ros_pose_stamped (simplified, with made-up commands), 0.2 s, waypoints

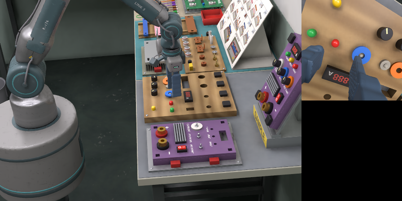R 524 -79 880, 2 11 -99, 13 99 11, 44. Base. Camera 2 -1546 1827, 24 81 -54, 94 -33 -7
pose: {position: {x: 0.5236, y: -0.0786, z: 0.8804}, orientation: {x: 0.065, y: 0.996, z: 0.055, w: 0.005}}
gripper: {position: 0.0444}
base: {forward: 0.0000, left: 0.0000, turn_left: 0.000}

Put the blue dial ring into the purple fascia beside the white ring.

pose: {position: {x: 0.5203, y: -0.0418, z: 0.8692}, orientation: {x: 0.026, y: 0.998, z: 0.055, w: 0.002}}
base: {forward: -0.0001, left: -0.0002, turn_left: 0.000}
